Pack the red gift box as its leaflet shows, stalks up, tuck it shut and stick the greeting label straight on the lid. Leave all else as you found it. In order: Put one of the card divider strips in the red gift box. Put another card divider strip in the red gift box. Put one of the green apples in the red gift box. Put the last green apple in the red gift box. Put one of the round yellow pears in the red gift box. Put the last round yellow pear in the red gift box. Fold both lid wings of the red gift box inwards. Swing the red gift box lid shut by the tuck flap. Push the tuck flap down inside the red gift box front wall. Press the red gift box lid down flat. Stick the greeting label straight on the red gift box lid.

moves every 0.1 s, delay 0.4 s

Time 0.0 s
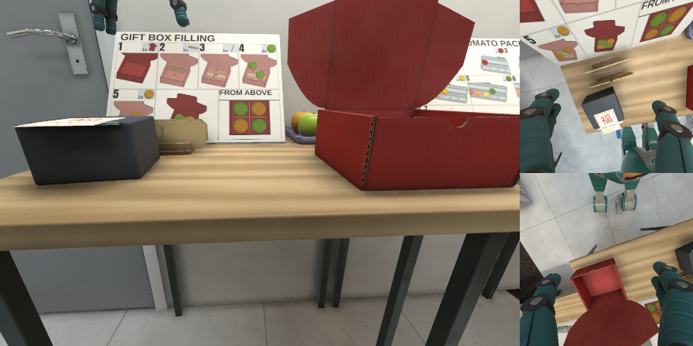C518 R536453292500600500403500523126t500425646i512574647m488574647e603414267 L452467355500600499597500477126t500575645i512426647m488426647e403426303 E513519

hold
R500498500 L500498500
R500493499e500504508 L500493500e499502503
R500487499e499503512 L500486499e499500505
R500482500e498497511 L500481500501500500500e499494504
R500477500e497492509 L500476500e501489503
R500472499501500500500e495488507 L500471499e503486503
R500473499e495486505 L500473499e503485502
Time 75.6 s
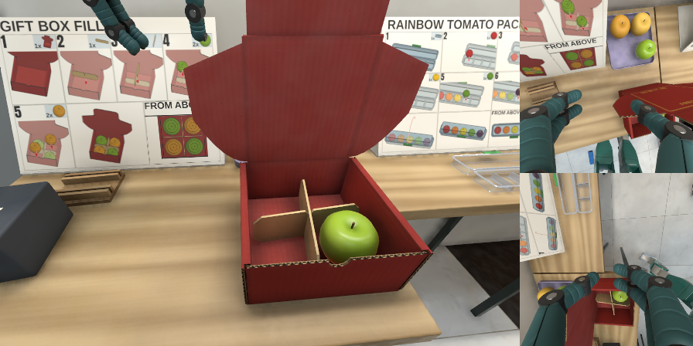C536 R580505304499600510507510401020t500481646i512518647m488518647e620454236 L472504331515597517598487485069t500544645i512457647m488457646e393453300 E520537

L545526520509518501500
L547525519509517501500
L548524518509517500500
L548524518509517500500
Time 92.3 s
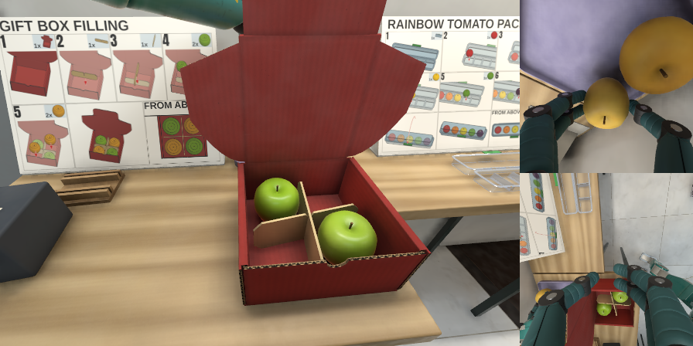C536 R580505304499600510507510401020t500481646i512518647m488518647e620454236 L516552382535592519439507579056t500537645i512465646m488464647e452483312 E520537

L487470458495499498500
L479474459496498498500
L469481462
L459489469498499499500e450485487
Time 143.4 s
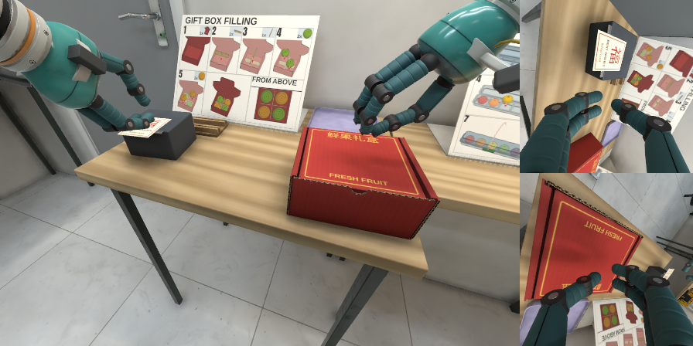C536 R544532323453587517413457479014t500484645i512515647m488515646e607487247 L451531340518568571502427569012t500515645i512486646m488486646e376456285 E520537

R503498509497504497500 L489505505503502503500e488523484
R504497510497505497500 L495508504503502503500e488537483
R504498510496505496500 L495510504503501502500e490547480
R504498510496505496500 L495510504503501502500e492553476
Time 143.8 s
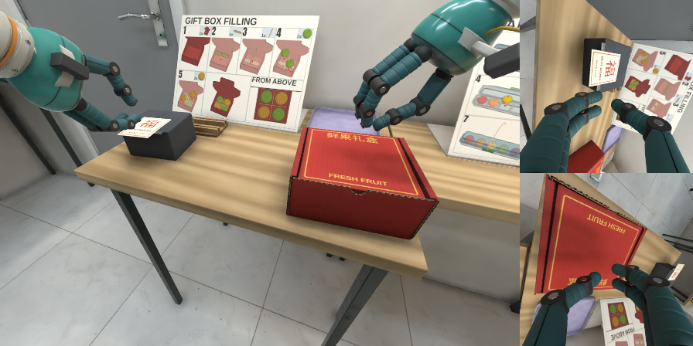C536 R546531327457589515410459486014t500484645i512515647m488515646e604485251 L444532342517566573506425566012t500515645i512486646m488486646e372458279 E520537

R504497511496506496500 L494510504503500502500e496553475
R506496515494508495500 L495506503e499535482
R507495517493509494500
R505497512495506496500
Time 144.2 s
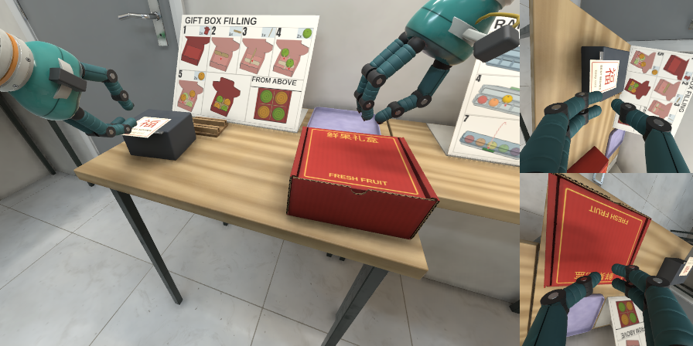C536 R548530331463592513407463494014t500484645i512515647m488515646e601481255 L441535344517564575511423563012t500515645i512486646m488486646e367471271 E520537

R503499506498503498500
hold
hold
hold
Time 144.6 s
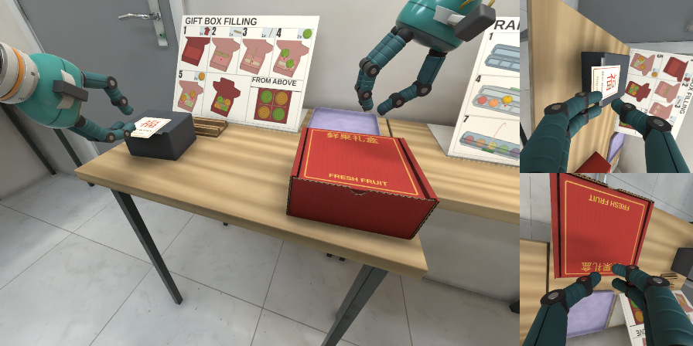C536 R550529336469595509405469506014t500484645i512515647m488515646e594477261 L439537345516563576512422562012t500515645i512486646m488486646e366486264 E520537

hold
L495507500t500507500i500493500m500493500e500521485
L490515500e502540472
L490519500501500500500e507546470
L495516502t500502500e512543476
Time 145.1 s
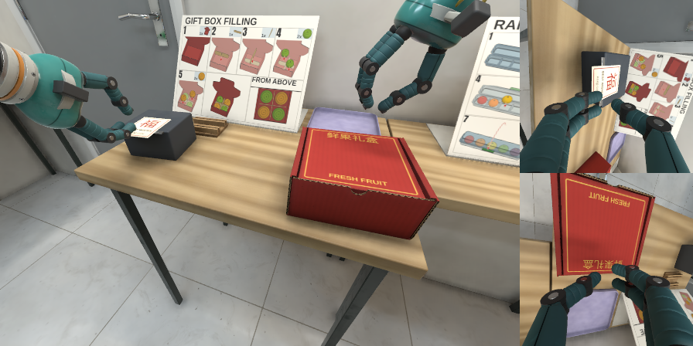C536 R551528338471595508405471509014t500484645i512515647m488515646e592476262 L439537345516563576512422562012t500515645i512486646m488486646e366486264 E520537

L500512507e512530489
L502509510e510516501
L503505512
L503502511
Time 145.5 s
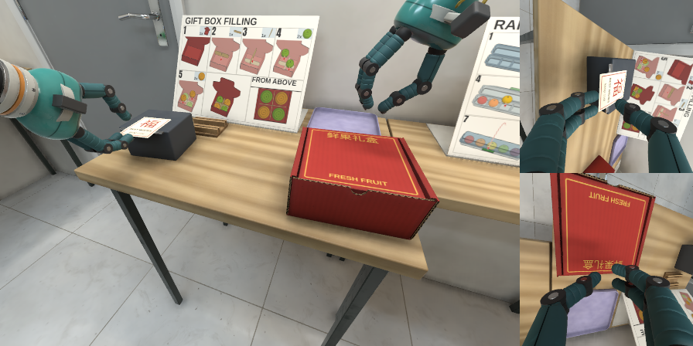C536 R551528337471595508405471509014t500484645i512515647m488515646e592476262 L436543344516563576513422562024t500522645i512481646m488480646e367499256 E520537

L502500507
L500500503
hold
hold
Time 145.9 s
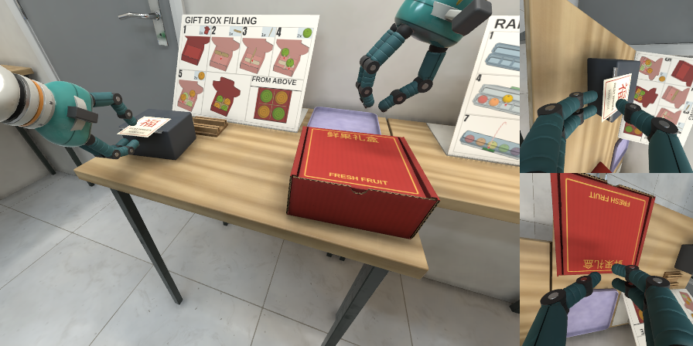C536 R551528338471595509405471509014t500484645i512515647m488515646e592476262 L436546347516563576513422561026t500522645i512480646m488479646e371507254 E520537

Lt500496500i500503500m500504500
Lt500495500i500504500m500505500
hold
Lt500495500i500504500m500505500
Lt500495500i500504500m500505500
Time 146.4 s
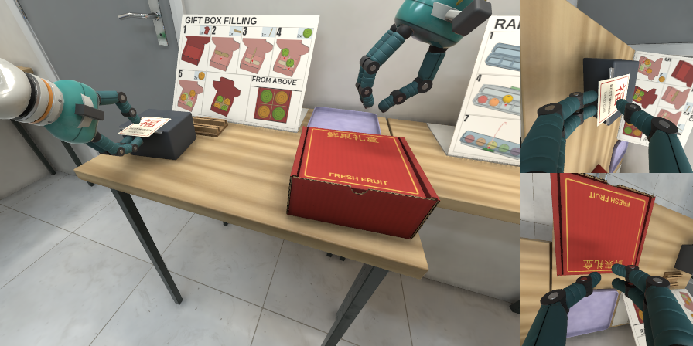C536 R551528338471595509405471509014t500484645i512515647m488515646e592476262 L437547350516563576513422561026t500522645i512480646m488479646e372508255 E520537

Lt500495500i500504500m500505500
Lt500495500i500504500m500505500
Lt500495500i500504500m500505500
Lt500495500i500504500m500505500
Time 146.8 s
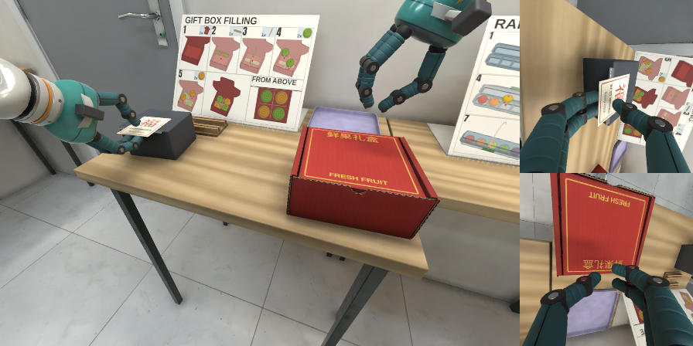C536 R551528338471595508405471509014t500484645i512515647m488515646e592476262 L437547350516563576513422561015t500516645i512484646m488485647e372508255 E520537

Lt500495500i500504500m500505500
Lt500496500i500504500m500505500
Lt500501500i500504500m500501500
Li500504500
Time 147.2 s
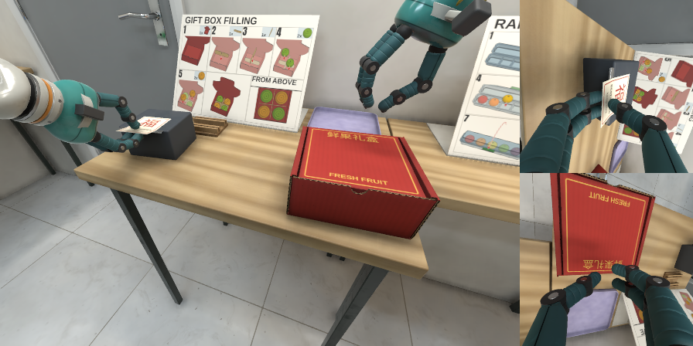C536 R551528338471595508405471509014t500484645i512515647m488515646e592476262 L437547350516563576513422561004t500510645i512488646m488490647e372508255 E520537

Lt500496498i500501499m500503498
Lt500491497i500503499m500506498
Lt500487495i500505497m500508497
L500499500i500506497m500509496
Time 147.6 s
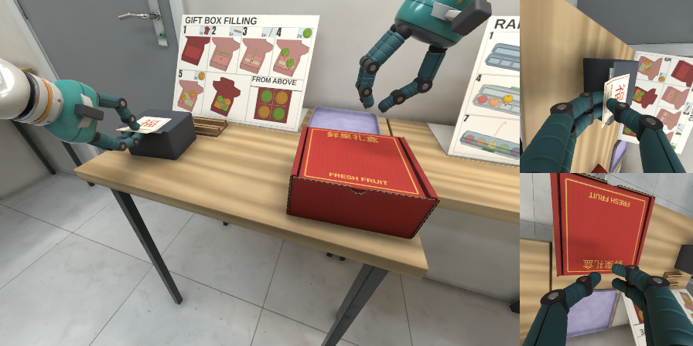C536 R551528338471595509405471509014t500484645i512515647m488515646e592476262 L437546350516563576513422561000t500509646i512492647m488492647e372507255 E520537

L500495498i500507497m500510496
L499491496
L499488495m500509496
L500485496i500507497
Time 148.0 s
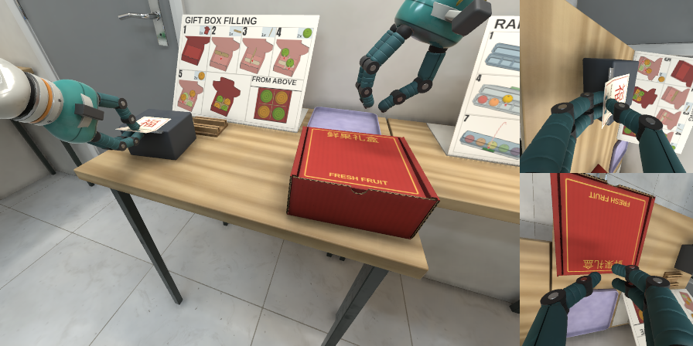C536 R551528338471595509405471509014t500484645i512515647m488515646e592476262 L437546350516562576513422561000t500507645i512493646m488493647e372507255 E520537

L500482498498500501500m500507497
L501478498495500501500
L510472497493500502500
L522470494493500502500e506483531
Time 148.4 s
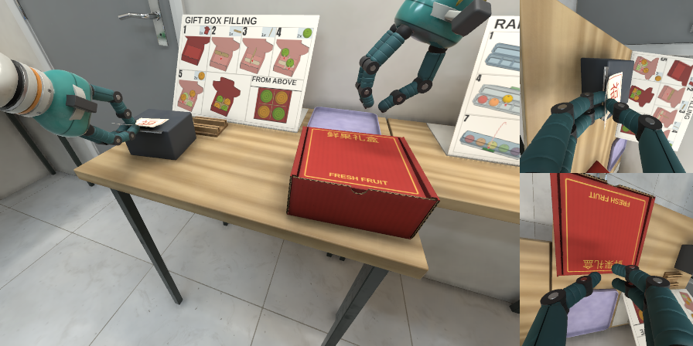C536 R551528338471595508405471509014t500484645i512515647m488515646e592476262 L437543349516563576513422561000t500506645i512493646m488494646e371506255 E520537

L537479490495501501500e517498534
L548491487e528517533
L553499485e536527532
L554498485500501500500e542527532
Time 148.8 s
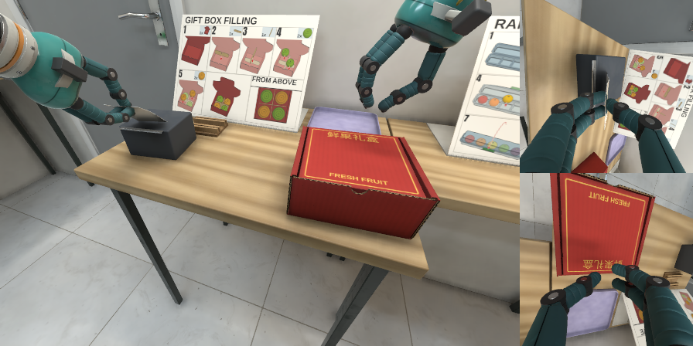C536 R551528338471595508405471509014t500484645i512515647m488515646e592476262 L440532347515568572514427567000t500506645i512493646m488494646e370499261 E520537

L554498485
L554499485500501500500
L554498485500502500500e549512529
L554499485e546496534
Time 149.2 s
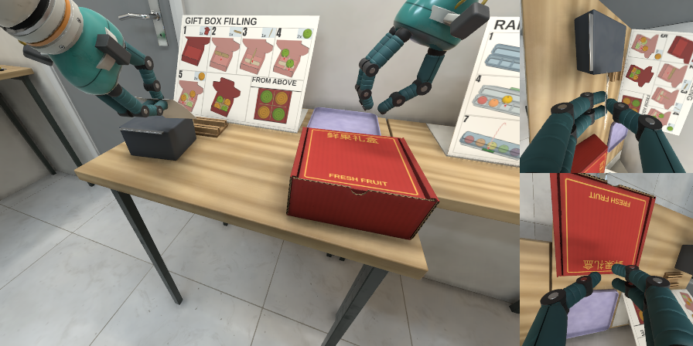C536 R551528337471595508405471509014t500484645i512515647m488515646e592476262 L460528341515570569515429569000t500506645i512493646m488494646e381504275 E520537

L553499485500501500500e546486537
L553499485500501500500e548481535
L553499485e551479531
L553498485499501500500e553476527
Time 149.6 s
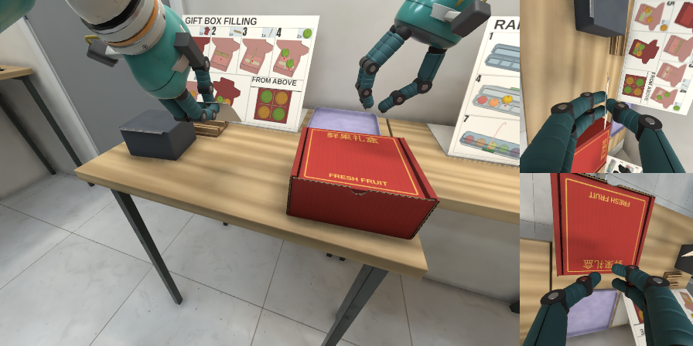C536 R551528338471595508405471509014t500484645i512515647m488515646e592476262 L483528335516570569516429568000t500506645i512493646m488494646e401513287 E520537

L553500484499502500500e554474522
L553500485e555472518
L552499485e555469513
L550500485499501500500e553469507
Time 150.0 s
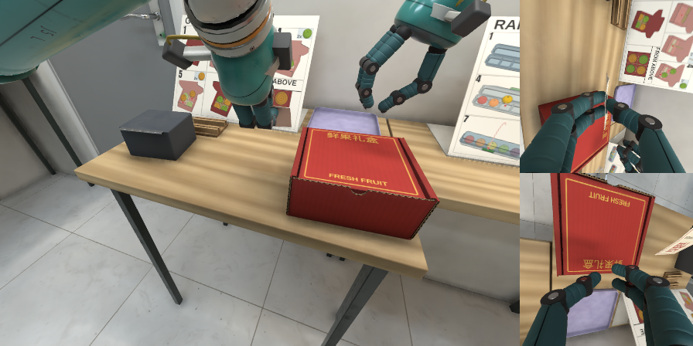C536 R551528338471595509405471509014t500484645i512515647m488515646e592476262 L506527329517570570517428568000t500506645i512493646m488494646e423506302 E520537

L539503489e540475503
L525507493e526483501
L513506496499501500500e513489501
L507503498e506492501
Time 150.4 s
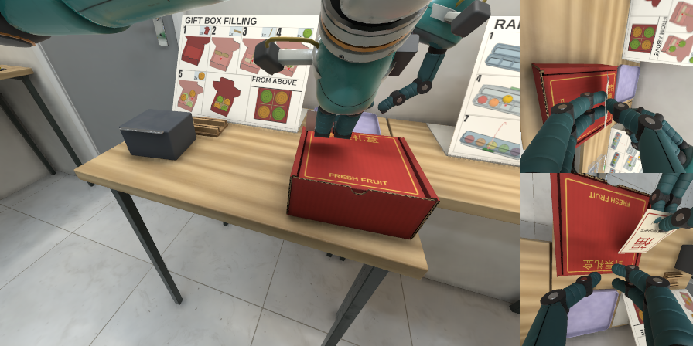C536 R551528338471595508405471509014t500484645i512515647m488515646e592476262 L529527322518570569518428568000t500506645i512493646m488494646e447494310 E520537

Le502495500
hold
L500499500
hold
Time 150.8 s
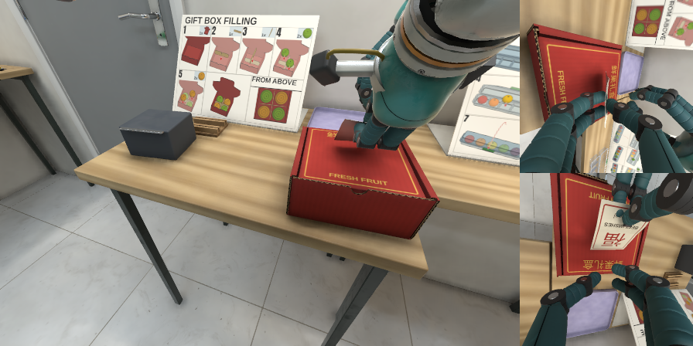C536 R551528338471595508405471509014t500484645i512515647m488515646e592476262 L539529319518570569518429568000t500506645i512493646m488494646e460485310 E520537

R499501500 L500500501
R493504498501500504500 L500503506501502501500e499493503
R487509496502500509500 L500507510501504502500i500508496e498486505
R485512495503500511500 L500510510501504502500e497490503
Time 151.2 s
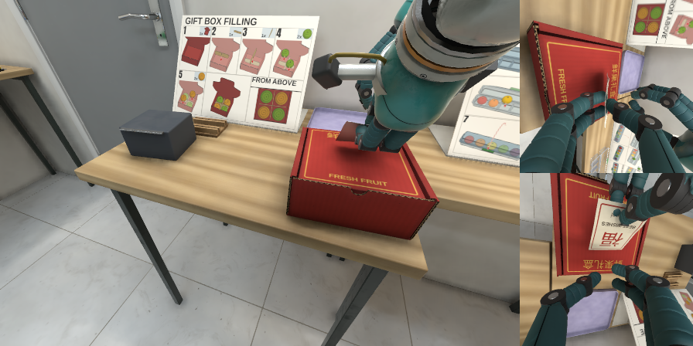C536 R551528338471595508405471509014t500484645i512515647m488515646e592476262 L539529319519570568519429568000t500506645i512493646m488494646e461484310 E520537

R484511495503500511500 L500510506500502502500
R487511495502500508500 L499511499
R491512495502500505500 L498512494
R495511495 L499511493
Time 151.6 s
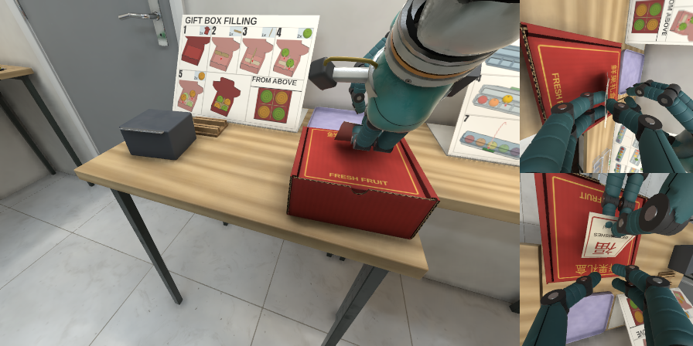C536 R547531336464593510408463509014t500484645i512515647m488515646e593479261 L539531322520570569522429566000t500506645i512493646m488494646e460481311 E520537

R498512495500500501500 L499511494
R499513496 L499507497
R499514498 L500503501
R500513499 L501500503
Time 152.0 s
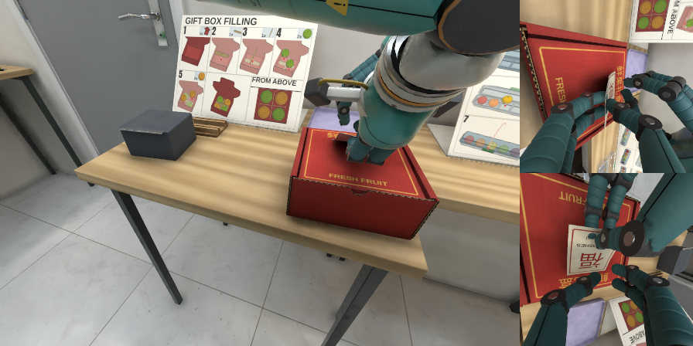C536 R542536334454588514412453507014t500484645i512515647m488515646e595486258 L539536321519570568524429566000t500506645i512493646m488494646e460482311 E520537

R500512500
R500508500
Rt500497502 L500500501
Rt500495503
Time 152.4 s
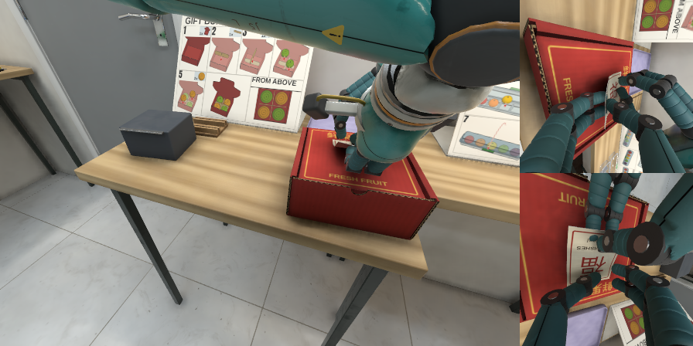C536 R541541333454588513412453507014t500484645i512515647m488515646e595489256 L539538321519570568524429566000t500506645i512493646m488494646e460484310 E520537

Rt500494503
Rt500493503 Lt500492496i500506497m500505498
R499506500t500492504 Lt500497499i500502499m500502499
R499508500t500491504 Lt500501500i500499500m500499500
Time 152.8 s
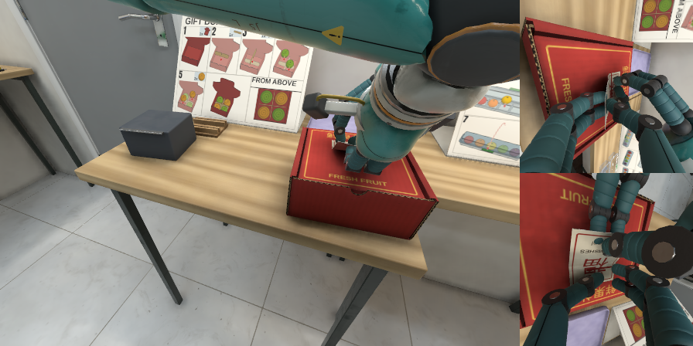C536 R542543333454588513412453507010t500488643i512515647m488515646e595490256 L539538321519570568524429566000t500506645i512493646m488494646e460484310 E520537

R499509500t500489504 Lt500502500i500498500m500498500
Rt500487505 Lt500504500i500497500m500496500
Rt500486505 L500500499t500505500i500496500m500495500
Rt500485506 L499500496t500507500i500492500m500491500
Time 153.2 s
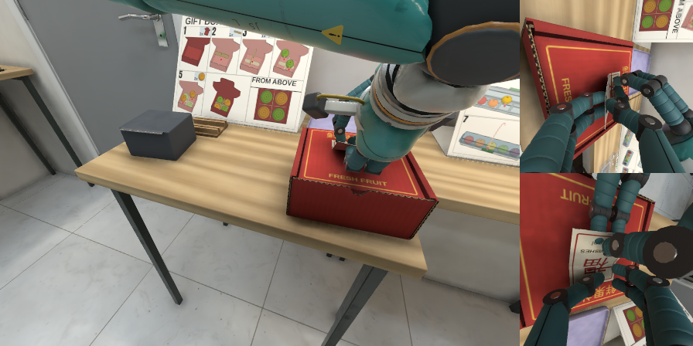C536 R542543333454588514412453507009t500489643i512515647m488515646e595490256 L539538321519570568524429566000t500507645i512492646m488494647e460484311 E520537

Rt500483506 L498500494t500506500i500492500m500492500e501497501
Rt500482506 L497499492500501500500i500493500m500493499e502493502
Rt500481506 L498497490e503491502
Rt500479507 L499498488i500501500e504492501
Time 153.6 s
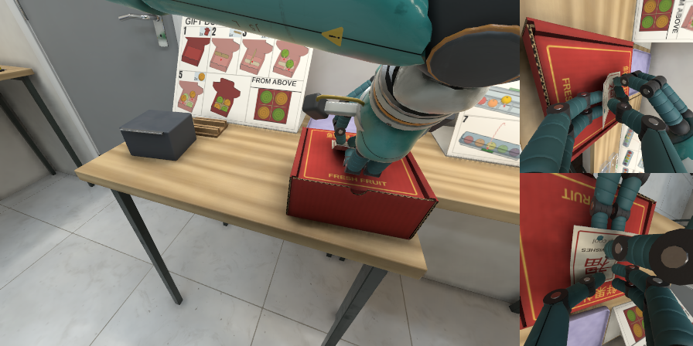C536 R542543333454588513412453507008t500490643i512515647m488515646e595490256 L539539321519570568524429566005t500511646i512488646m488490647e460485311 E520537

Rt500478507 L499498485i500504500e505492501
Rt500478506 L496499487i500505500m500501500e505491501
Rt500478506 L495498485m500503500e507488501
R501509499t500477506 L494495483e509483501
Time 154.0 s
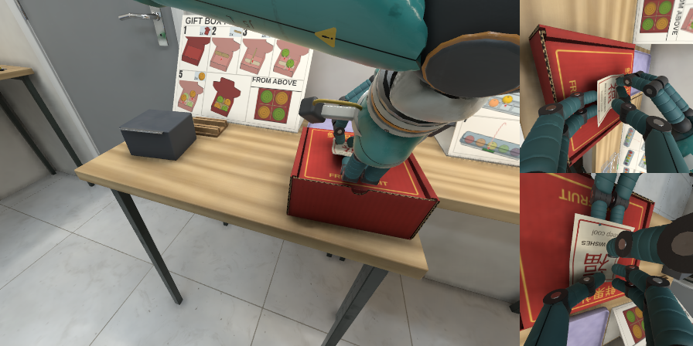C536 R542543333454588513412453507009t500489643i512515647m488515646e595490256 L538539318520570569524429566017t500516646i512480646m488483647e461483311 E520537

R501507498t500476506 L493490483e509479501
R501505496 L490485486e506474502
R500505489e508500494 L482482492e497472504
R498507482 L475483497e485477506
